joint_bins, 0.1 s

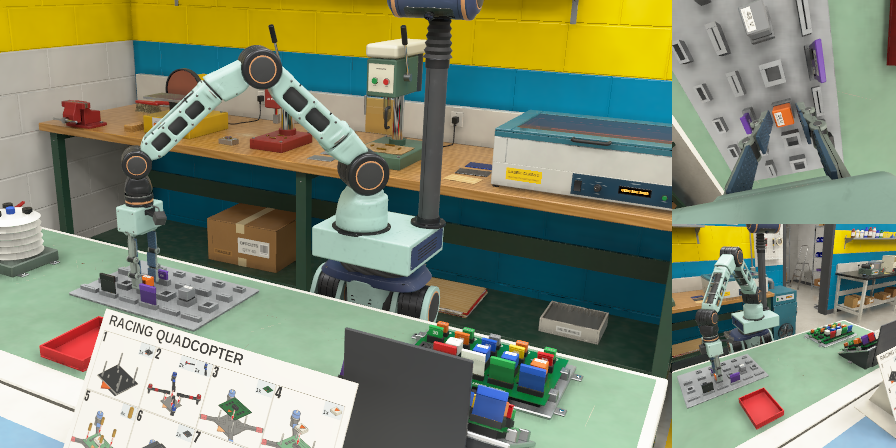R joints 44 40 -1 92 1 49 -136, 414 -376 49, 0 0 -100, 100 2 0, 42. Torso joints 371. Base. Camera 1628 828 744, -83 -47 -32, -50 87 2

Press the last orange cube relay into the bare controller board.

128 128 128 128 128 128 128 4 128 128 128 128
